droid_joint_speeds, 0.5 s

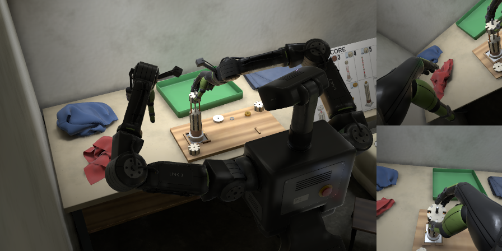R joints 123 7 -103 90 77 -64 119, 521 125 233, 15 49 -86, 96 -29 0, 38, tips 16 20 124, 23 73 125, 6 73 125, -10 43 56, -22 42 51. L joints 4 114 34 109 109 -82 32, 378 354 327, 0 0 -100, -100 0 0, 96, tips 15 12 123, 21 -106 124, 4 -106 125, -13 -107 122, -28 -104 102. Torso joints 296. Base. Camera -787 631 1180, 74 -27 -62, -37 -93 -4

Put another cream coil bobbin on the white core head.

[-0.11, -0.02, -0.15, 0.12, -0.21, 0.11, 0.23, 0.76, 0.000, 0.000, 0.000, 0.000, 0.000, 0.000, 0.000, 0.000, 0.000, 0.000, 0.000, 0.000, 0.000, 0.000, 0.000, 0.00, 0.00, 0.00, 0.00, 0.00, 0.00, 0.00, 0.00, 0.000, 0.000, 0.000, 0.000, 0.000, 0.000, 0.000, 0.000, 0.000, 0.000, 0.000, 0.000, 0.000, 0.000, 0.000, -0.001, 0.000, 0.000, 0.000]
